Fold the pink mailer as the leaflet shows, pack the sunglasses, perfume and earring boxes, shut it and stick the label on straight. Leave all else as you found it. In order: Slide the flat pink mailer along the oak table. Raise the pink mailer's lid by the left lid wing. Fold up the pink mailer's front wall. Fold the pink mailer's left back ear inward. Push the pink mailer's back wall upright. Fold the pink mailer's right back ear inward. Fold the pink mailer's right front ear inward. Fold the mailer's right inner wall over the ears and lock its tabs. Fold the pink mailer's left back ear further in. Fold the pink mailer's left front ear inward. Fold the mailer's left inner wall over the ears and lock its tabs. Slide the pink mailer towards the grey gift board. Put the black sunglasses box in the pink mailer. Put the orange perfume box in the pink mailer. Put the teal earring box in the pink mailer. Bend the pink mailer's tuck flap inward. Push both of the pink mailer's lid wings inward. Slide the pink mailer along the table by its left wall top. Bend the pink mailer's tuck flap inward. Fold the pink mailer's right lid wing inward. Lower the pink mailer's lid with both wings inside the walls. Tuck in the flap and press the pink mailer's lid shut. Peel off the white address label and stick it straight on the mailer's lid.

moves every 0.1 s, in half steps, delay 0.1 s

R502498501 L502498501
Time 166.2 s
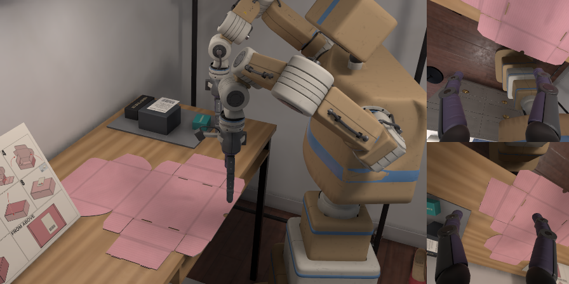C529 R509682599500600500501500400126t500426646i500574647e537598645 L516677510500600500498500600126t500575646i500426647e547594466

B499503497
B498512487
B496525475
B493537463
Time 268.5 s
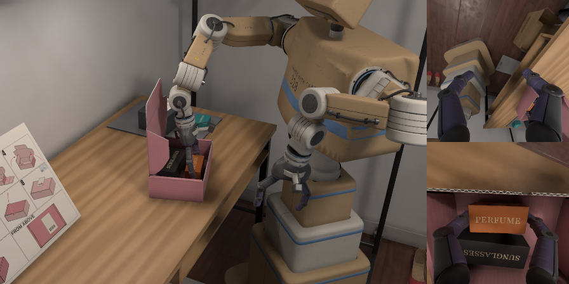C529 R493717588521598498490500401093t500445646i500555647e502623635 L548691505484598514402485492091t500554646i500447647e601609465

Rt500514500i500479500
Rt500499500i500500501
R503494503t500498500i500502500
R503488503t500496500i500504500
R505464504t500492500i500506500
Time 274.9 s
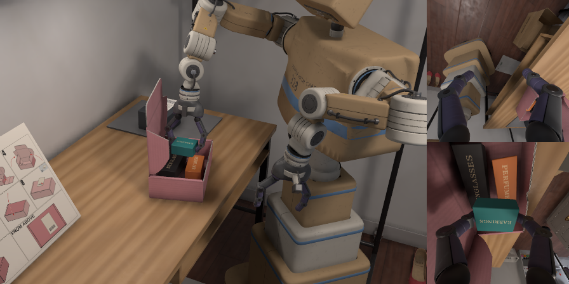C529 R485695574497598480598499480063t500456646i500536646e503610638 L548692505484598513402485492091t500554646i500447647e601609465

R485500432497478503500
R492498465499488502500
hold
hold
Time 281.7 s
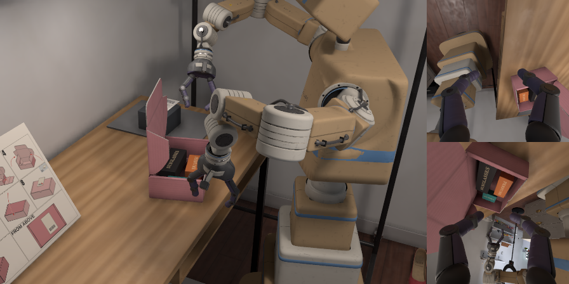C529 R492673617496572431592529525041t500469645i500527645e547613693 L504692515497596529405488527070t500545646i500458647e533611452

R423434571452446548500i500510502 L445504588529486485500
R411442526467466537500 L445504588531486486500
R411456475484482520500 L447504587531486486500e457528546
R435472430493494508500 L454510581526488488500
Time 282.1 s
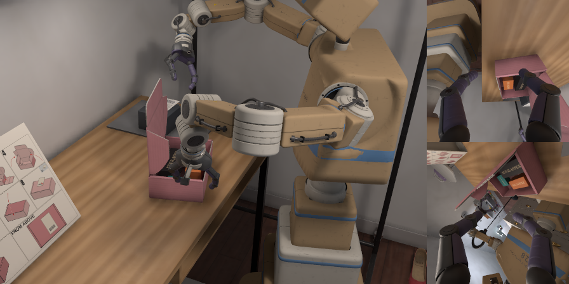C529 R476661628505550413568562539057t500463646i500536647e536616681 L492694534504588548401496516078t500548646i500453647e523616461

R464484409 L463518574521490491500
R485492411 L478526564
R493494424 L492528548
R500496455 L498518527
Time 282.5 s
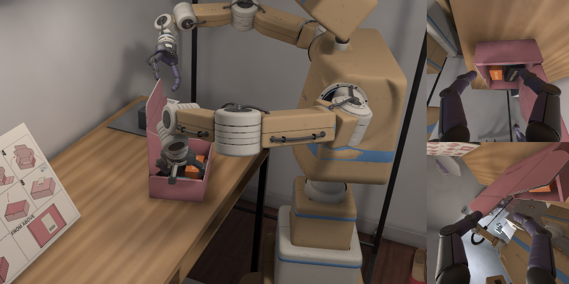C529 R468658612506548412566564539057t500463646i500536647e530618671 L485698549507581558401501511079t500548646i500453647e517622470

R503498482500500500500 L503504510502498501500
hold
hold
hold
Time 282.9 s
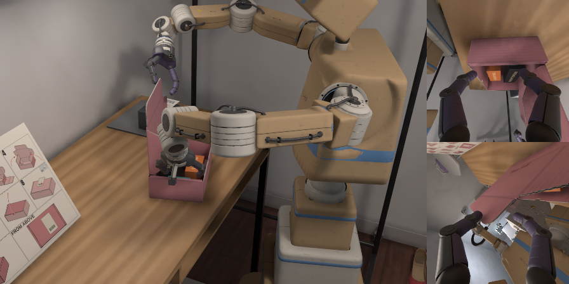C529 R467658608506548413566564540057t500463646i500536647e530618670 L485700551506581558401500510079t500548646i500453647e516623471

hold
R505498498
hold
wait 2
R506498496502502516500t500498500i500502500 L501508503t500502500i500498500
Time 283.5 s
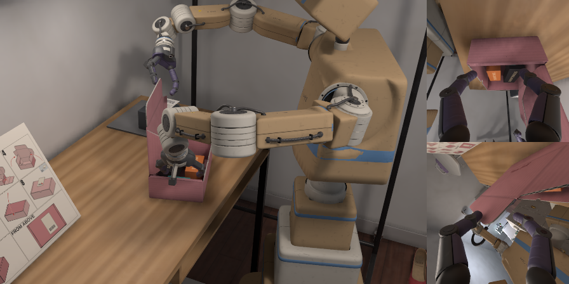C529 R467658608506548412566564539057t500463646i500536647e530618670 L485700551506581558401500510079t500548646i500453647e516623471

R505500493505502532500 L501518503
R504502495505504543500t500499500 L501520503
R502504494506504547500 L502514501
R503502493506504547500 L503510499
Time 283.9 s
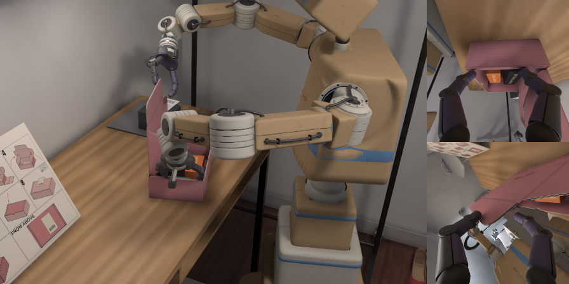C529 R467659606492551414551576541060t500461646i500538647e535617680 L484703552506581559401501510083t500550646i500450647e516625471

R503504493506504547500 L503510499
R511506494506502547500e528500539
R521506495505502549500
R525506497505502553500 Li500501500
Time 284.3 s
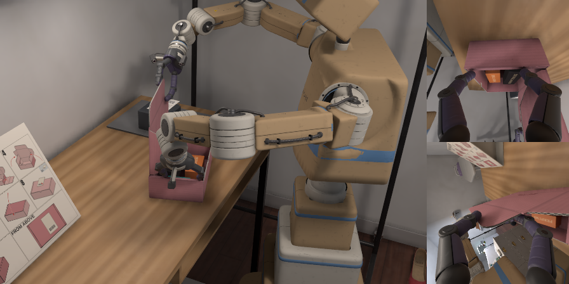C529 R468660605473549417522587544060t500461646i500538647e541617689 L484703552506581559401501510083t500550646i500450646e516625472

R527510497505504560500
R525516497504506562500 Lt500501500
R522520498504506563500
R519526496503506565500
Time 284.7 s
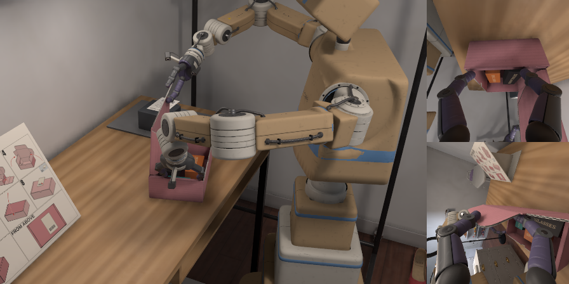C529 R473662604452535420486587547060t500460646i500536646e548623697 L484703552506581559400500510084t500550646i500450646e516625472

R517532494500508566500t500503500 Li500502501
R515542495500508562500i500504501
R510550497499508553500t500504500i500505501e494584487
R503562499497506529500i500506501
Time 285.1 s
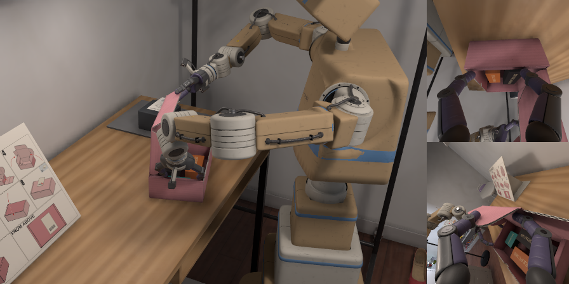C529 R475667604438514422456575549059t500459646i500535646e550635699 L484703552506581559400500510084t500550646i500450646e516625472

R494562500497502501500t500505500
R489556500499498480500i500504500 Li500502502
R491536501501498475500t500504499i500496499
R498496499501500496500t500507499i500489498 Li500503502
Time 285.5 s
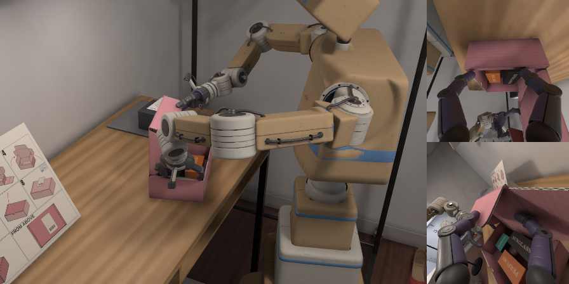C529 R474679604437510423454574548063t500459646i500539647e548644696 L484703552506581559401501510084t500550646i500450646e516625472

R509460499501502520500t500510499i500485498 L503506497i500503501
R523438500502502516500t500502500i500503500 L504490491
R534434511504502500500 L503472486t500498500i500504500
R540452547517504494500 L502470490t500493500i500508499
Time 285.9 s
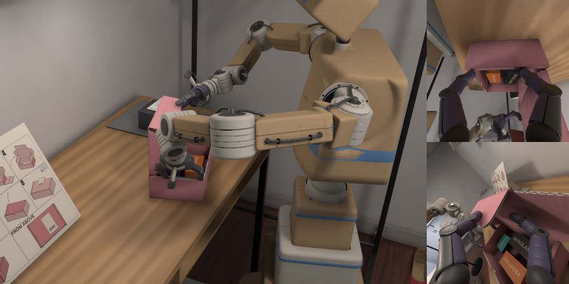C529 R477671604435507424450571550052t500463646i500531646e552639700 L484702551507581558401501510082t500550646i500452648e516623470

R537478583532508495500e569436550 L504484495t500500499i500498499
R529494592536510496500 Lt500502500
R519498578530510499500
R511498545520506499500
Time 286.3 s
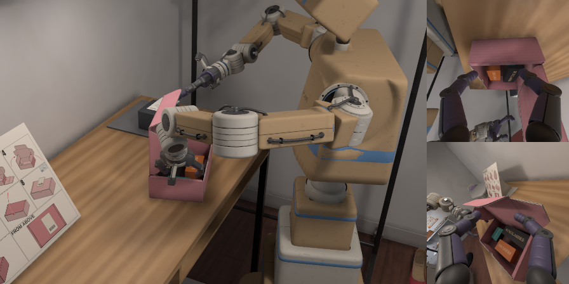C529 R483667620431524432456561566060t500461646i500538646e567629709 L484699550506581558401500510081t500549646i500452647e517623470

R505498515
R500498500
hold
hold
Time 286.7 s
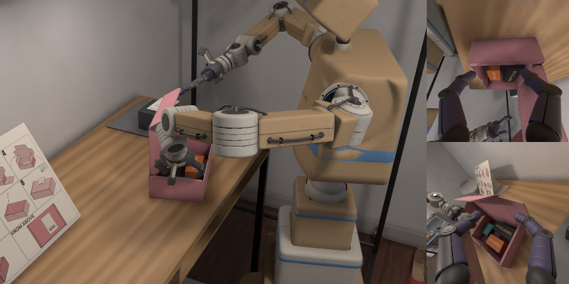C529 R484667624430528435458557570060t500461646i500538646e569628710 L484699550506581558401500510083t500550646i500451647e517623470

hold
hold
R501496498 L501498498
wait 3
Rt500488500i500512500 L492476482497520514500t500508500i500492500
Rt500481500i500519500 L481454467494540528500
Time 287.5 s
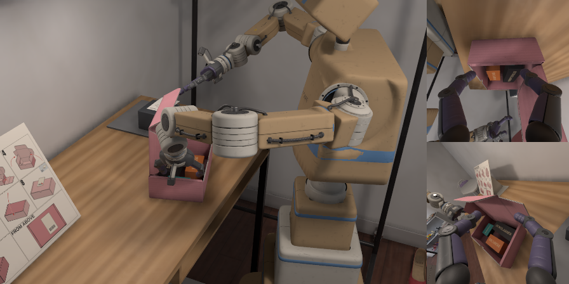C529 R484667624430528435458557570060t500461646i500538646e569628710 L484699550506581558401500510083t500550646i500451646e517623470

Ri500517500 L468436456489560539500
R501500498504500500500 L455428451487574546500t500502500e502422539
R497506497520504499500 L433432457486584548500e494422571
R493514495539510498500 L413438469485592550500e482446602
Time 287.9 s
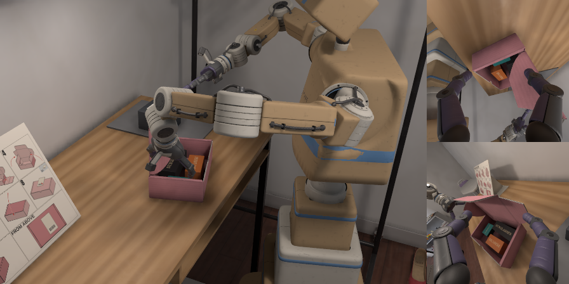C529 R483668624430530436458555572097t500443646i500556647e567627709 L475686540506587549421474555098t500558646i500443647e518606477

R488526491566518495500 L413446492485588546500e474476623
R478530490583524495500 L428452520487578540500
R452516486569520499500 L466468566491546524500
R431506478545514500500e405432380 L502482606496518511500
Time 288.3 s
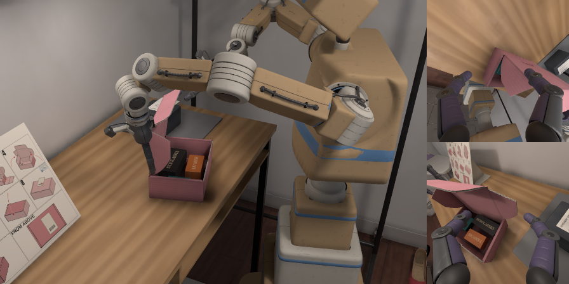C529 R480674623425554461468523592098t500442646i500557646e554615700 L460676539505592538470465589098t500558646i500443647e515602495

R445502466522508500500e433462401 L522490611
R468500456509506499500 L527492596
R487498456503508499500 L528494566
R496498460500514500500 L527498542
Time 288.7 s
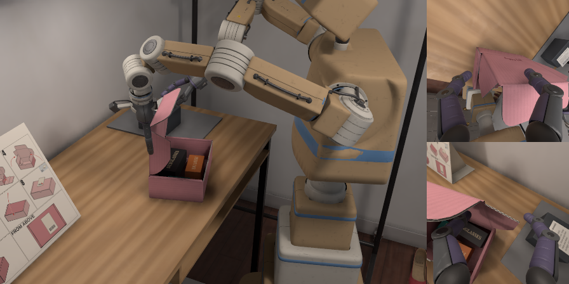C529 R469675618423560477474503597098t500442646i500557646e539605680 L461674560504593536479466592098t500558646i500443647e515602510

R505500470500526500500 L515498516
R514500480501538498500 L507498503
R520500480500542500500 Li500501500
R522498476497544501500e483482370
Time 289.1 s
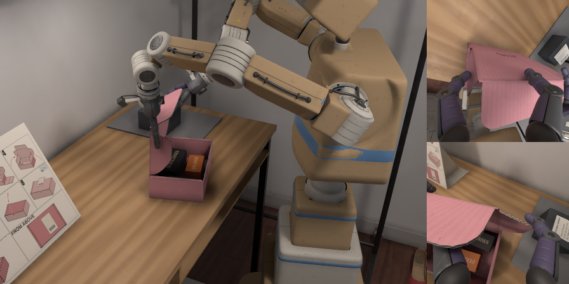C529 R469676612421561494495504600100t500442646i500559646e531600657 L464674566504593536479465591099t500558646i500442646e515601512

R523494473487536501500i500497501e495486400 L504498500
R527488470477524500500i500496501 L506498502501498498500
R531488469473500498500i500495501 L504498506i500502501
R537490471473478498500i500494501 L505498508i500503501
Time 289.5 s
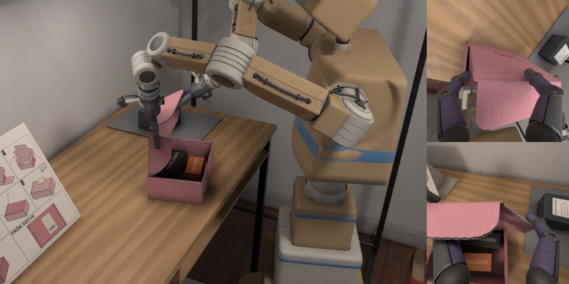C529 R473675607420560504514512598101t500442646i500560646e531598644 L464674566504593536478465591100t500558646i500441646e515602512

R537494482475460497500 L505498508i500505501
R533494491475450497500t500502501i500492502 L504498506501498498500
R529492498475446499500t500501500i500497501 L504498506i500507501
R527488502468446499500t500499500i500498501 L504498506i500508501
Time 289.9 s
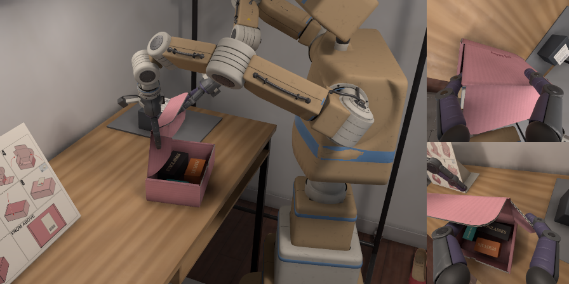C529 R480673602424560475491529595099t500443646i500558646e534602667 L464674567504593536477465591102t500558646i500439646e515602513

R519480512453454495500t500499500 Li500508501
R509474521439462492500 L504496500
R500472528433472485500i500498500 Li500504501
R494472528434478477500i500499500e546554543
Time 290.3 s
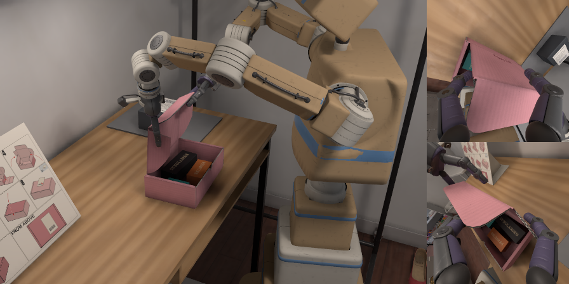C529 R484670604443546432465561571098t500442646i500557647e552625700 L465674568505593536477465591096t500558646i500445647e515602514

R486474525442488461500i500499500 Li500502500
R478478519458498448500i500499500 Li500501500
R471486504486508437500t500500499 Li500499500
R466494489512512430500
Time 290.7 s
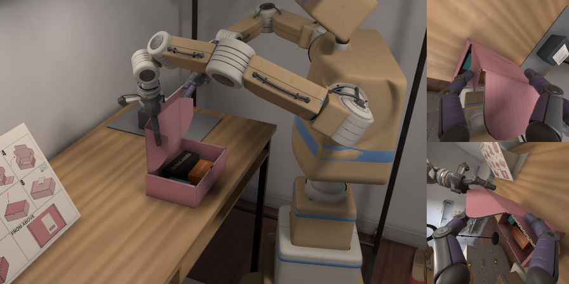C529 R480666608459534415487589543100t500442646i500559646e552626701 L464674568505593536477466591094t500558646i500447647e515602514

R467504481530514428500i500497500 Li500498500
R464514482538516429500
R466522483544516429500t500504501i500497500 L508500501501502503500i500503500
R473526481549516433500 Lt500497500i500504501
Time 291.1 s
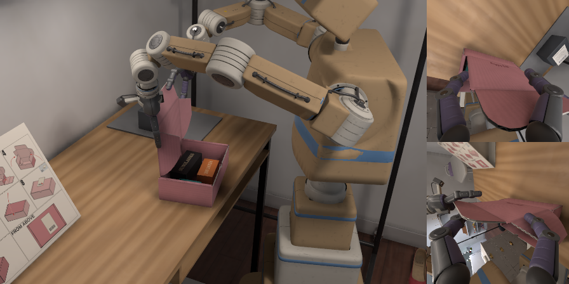C529 R473668606478566428532575559101t500439645i500556646e537612681 L464673568506593536476466591101t500558646i500440646e515603514

R491524479546508453500t500506502 L516502498502504505500t500499500i500501500
R508522479540498474500t500507502 L522498498505504510500
R513514488525494490500 L520496499t500502500
R508506495514498497500t500504501i500501500
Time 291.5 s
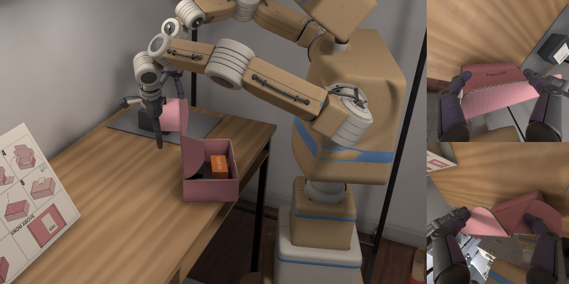C529 R472673602497585448550547573096t500442646i500555646e530606660 L466674567503593538478464591097t500556646i500443647e515601510

R504504501
L504498501500502500500
Rt500501500i500501500
Ri500502500 Lt500502499
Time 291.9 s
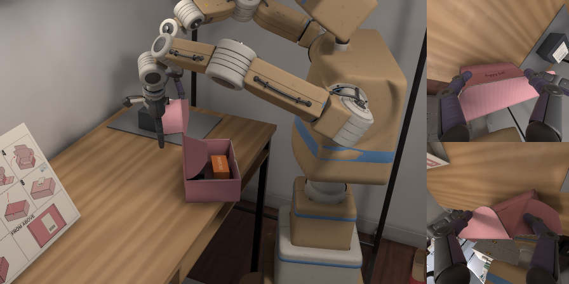C529 R472673602499588452550542575094t500445647i500556646e529604656 L467674568502592538479463591097t500557646i500443647e515601508

Rt500499500 L501496496t500495500i500506500
L488494487t500488500i500512500
R504500501 L478492468i500512500
R501486503i500502500 L488496431t500492500i500512500
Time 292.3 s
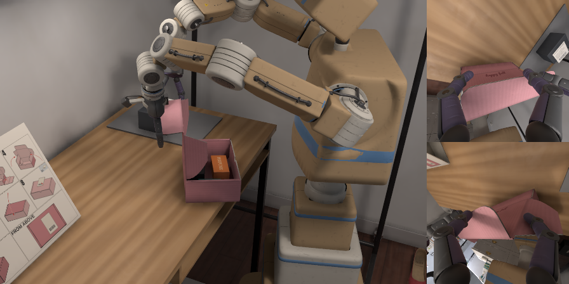C529 R472673602499588452550542576096t500444646i500556647e529604656 L465674566503592538480463591083t500550646i500451647e515601508

R498468506 L507502393t500496500i500510500
R496452516t500501500 L519504366t500497500i500505500
R498448527500500500500t500501500 L523504361t500495500i500505500
R498444544497502497500i500499500 L531508364501494496500t500502500i500501500e521510395
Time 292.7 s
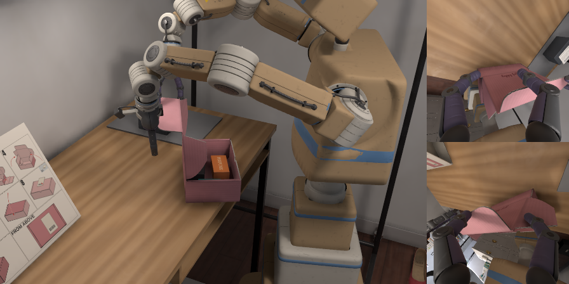C529 R471666604499588452550542576099t500443646i500558647e531600655 L465674543502592539480463590067t500544646i500461647e518598487

R499446559490508492500i500499500 L546516380504482489500t500496499i500513498
R496462561477518481500t500499500 L577530433512454475500t500495500i500501500
R497480559466528470500 L606542487519428460500t500492499i500509499
R496490554460532465500 L618544515522416455500t500497500i500495501
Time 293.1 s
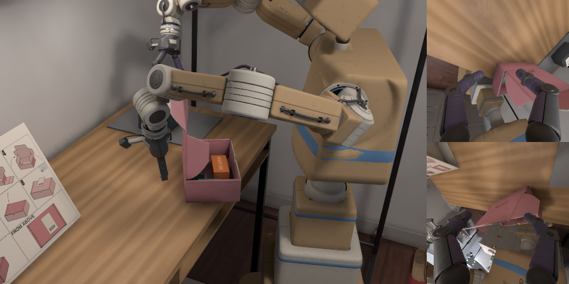C529 R470657614501584445558544568098t500443646i500557647e532599657 L475678523503590544462461584056t500540646i500468646e524603467

R497494552459532467500 L622546523524412454500e564572405
R501496543466528472500 L616546533524414454500
R502496533474522479500 L602548547524420454500
R502498518485512488500 L566546564522436459500
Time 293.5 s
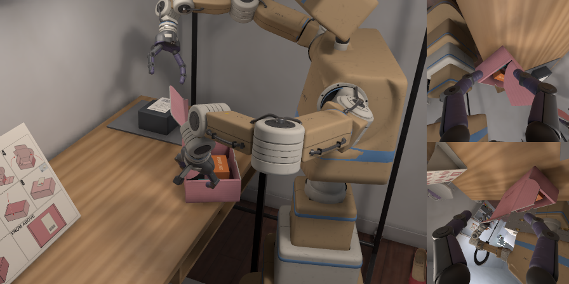C529 R469655624503563423582542538098t500443646i500557647e530610666 L502690529497580560408474530057t500537646i500463647e539621444

L535544577520452465500
L516538577515464472500
R504498500 L511530566513472477500
L508516541507484488500
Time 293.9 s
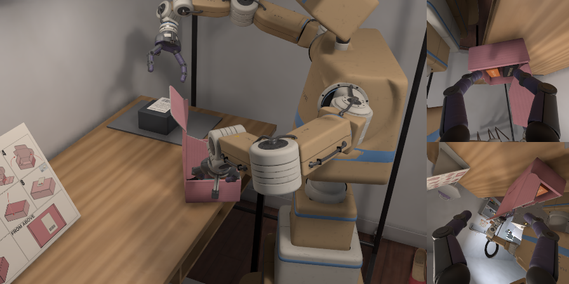C529 R468655626503560420585541534098t500443646i500557647e530611666 L508699544494573568400496495057t500537646i500463647e532629449

hold
hold
hold
hold
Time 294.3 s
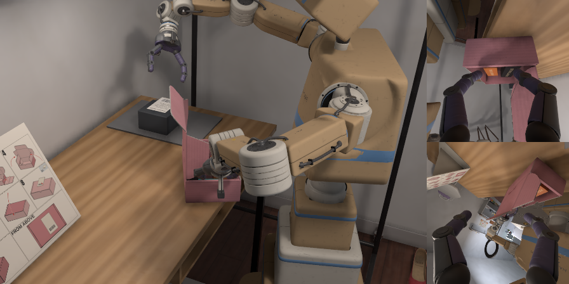C529 R468655626503560420585541534098t500443646i500557647e530611666 L509700547493572569400500490057t500537646i500463647e531629450

hold
R506498500 L501498503
R508498501
L501498503
hold
R504498500
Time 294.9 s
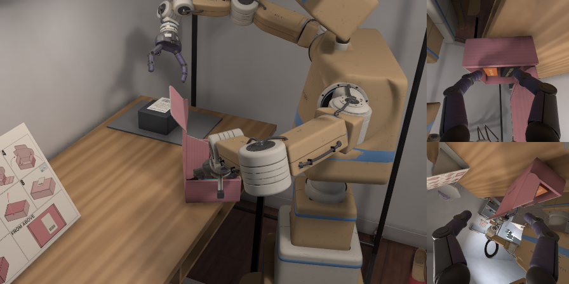C529 R469655626503560420585541534098t500443646i500557647e530611667 L509700548493572569400500490057t500537646i500463647e531630450

Rt500505500i500495500 L499498502
L493506512
Rt500501500i500499500 L486514520e475502525
Rt500505500i500491500 L490518515
